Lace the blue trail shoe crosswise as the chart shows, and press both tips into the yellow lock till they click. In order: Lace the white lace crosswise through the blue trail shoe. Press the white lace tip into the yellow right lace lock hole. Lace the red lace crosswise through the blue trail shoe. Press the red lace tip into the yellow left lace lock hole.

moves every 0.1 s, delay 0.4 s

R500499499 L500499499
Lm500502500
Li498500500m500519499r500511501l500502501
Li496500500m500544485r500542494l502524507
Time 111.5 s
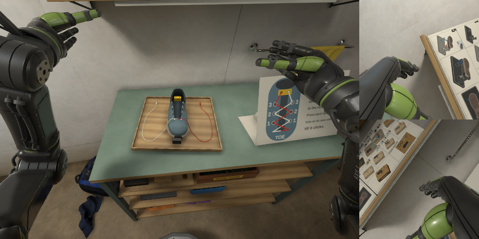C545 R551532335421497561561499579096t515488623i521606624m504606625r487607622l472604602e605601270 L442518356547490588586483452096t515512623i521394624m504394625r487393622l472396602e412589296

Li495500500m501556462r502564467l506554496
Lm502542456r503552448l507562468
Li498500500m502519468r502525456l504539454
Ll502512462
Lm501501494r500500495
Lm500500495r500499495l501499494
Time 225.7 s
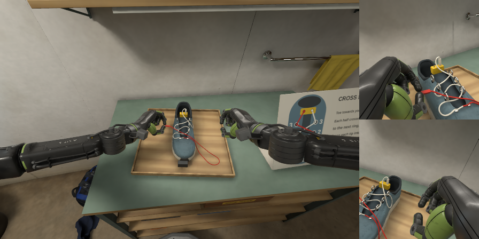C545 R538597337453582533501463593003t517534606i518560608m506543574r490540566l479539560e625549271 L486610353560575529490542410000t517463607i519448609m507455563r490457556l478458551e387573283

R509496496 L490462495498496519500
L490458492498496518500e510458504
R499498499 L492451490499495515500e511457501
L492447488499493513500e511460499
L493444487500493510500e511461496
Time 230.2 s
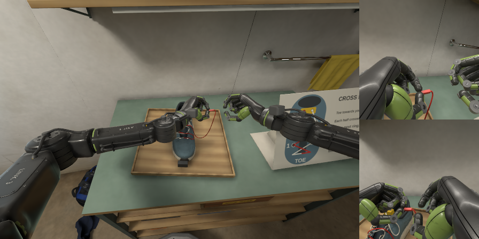C545 R538591353422558522500464593003t517534606i518560608m506543574r490540566l479539560e628557265 L530597359582551526506537407000t517463607i519448609m507454563r490457556l478458551e419582303

R497501500
hold
hold
R499499499
hold
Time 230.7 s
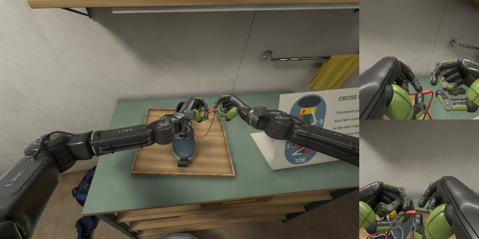C545 R532596358421557522500464593003t517534606i518560608m506543574r490540566l479539560e623564272 L529597359582551526507536407000t517463607i519448609m507454562r490457555l478458550e418583301

R498499499 L498499500
hold
R498499499
hold
hold
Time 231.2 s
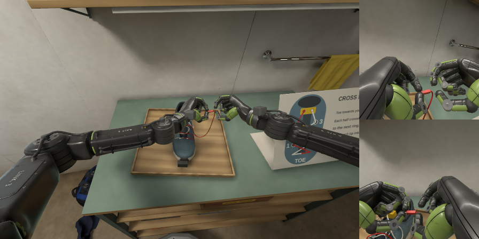C545 R532596358421557522500464593003t517534606i518560608m506543574r490540566l479539560e623565272 L529597359582551526507536407000t517463607i519448609m507454562r490457555l478458550e418583302

hold
R498500500500497498500
R496500501500495496500
R495500502500494496500
R496502502500494496500
R495502501500496497500
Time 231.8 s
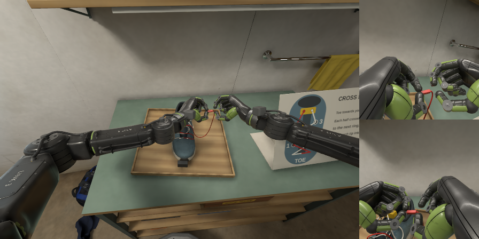C545 R532597358421557522500464593003t517534606i518560608m506543574r490540566l479539560e623565272 L529597359582551526507536407000t517463607i519448609m507454562r490457555l478458550e418583302

R494501500
hold
R498499499
hold
Rt500504500i500495500
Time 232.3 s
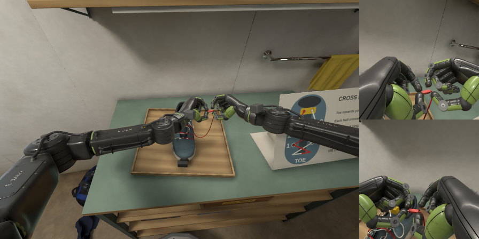C545 R530598359423562514489465593003t517534606i518560608m506543574r490540566l479539560e621559277 L529597359582551526507536407000t517463607i519448609m507454562r490457555l478458550e418583301

hold
Rt500504500
Rt501498500i501495500
Ri501495500
Rt501505496i501493496m500500499r500500498l500500499
Rt502515491i503488491m500500497r500500497l500500497
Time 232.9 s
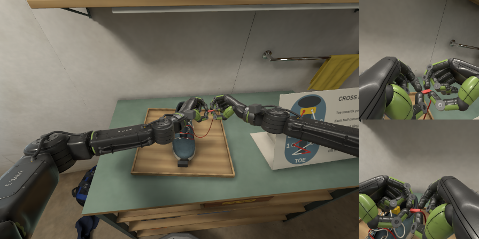C545 R529598359423562515489465593000t517536606i518557608m506543574r490540566l479539560e621559277 L529597359582551526507536407000t517463607i519448609m507454562r490457555l478458550e418583302

Rt503521486i504484486l501500497
Rt502521487i504482486m500500497r500500497
Rm500500497r500500497l501501497
Rm500500497
Rt503521486m500500497r500500497
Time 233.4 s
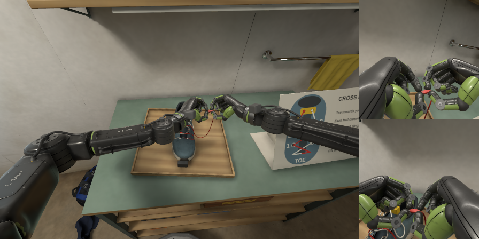C545 R529598359423562515489465593000t518536605i519553607m507543572r490540564l479539558e621559277 L529597359582551526507536407000t517464607i519448609m507454562r490457555l478458550e418583302

Ri504481485m500500497r500500497l500500498
hold
Rt503521486m500500497r500501497l500500498
hold
hold
Rm500501498r499501499l500501499
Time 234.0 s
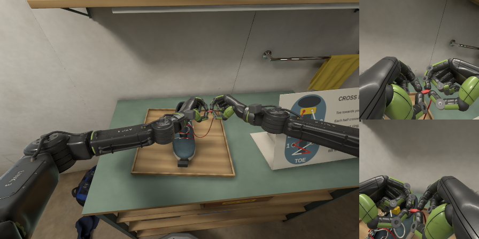C545 R529598359423562515489465593000t518537606i519553608m507543567r491540560l479540554e621559277 L529597359582551526507536407000t517464607i519448609m507454562r490457555l478458550e418583302

Lt500494497i501507495
Lt500499500i500501500
Rm500501499r500502499l500501499 Lt500502500i500498500
Lt500505500i499496500
Lt500506500i499491500m500500502r500501502l500501501
Li499493500m500501506r500503503l500501503
Lt501499500i500496499r500501505l501502506
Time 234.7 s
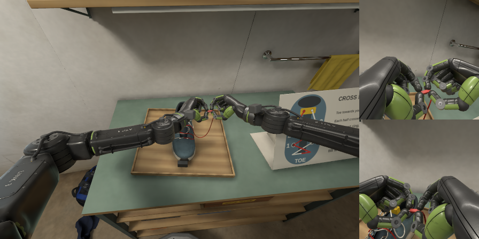C545 R529598359423562515489465593000t518537606i519553608m507544563r490541557l479541551e621559277 L529597359582551526507536407000t517464607i519448609m507454562r490457555l478458550e418583302

Lm500502507r500501504l500501504
Lm500501507r500501507
Lr500501505l500500502
L496498499t500499500r500500505
L489498498501500501500m500500502r500500502
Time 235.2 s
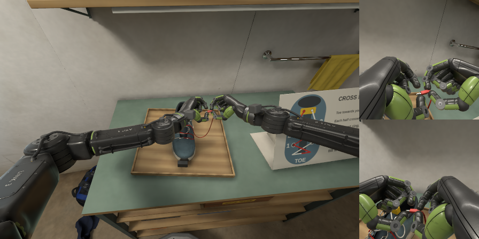C545 R529598359423562515489465593000t518537606i519553608m507545562r490543556l478542550e621559277 L529597359582551526507536407006t517468607i518440608m507456567r490459559l478460554e418583302

L484498498502499504500l500500502
L483500497503498508500e489486501
L485502497504497512500
L485503497504497514500l501501501
R497503499501500501500 L485503497505497514500l501501501
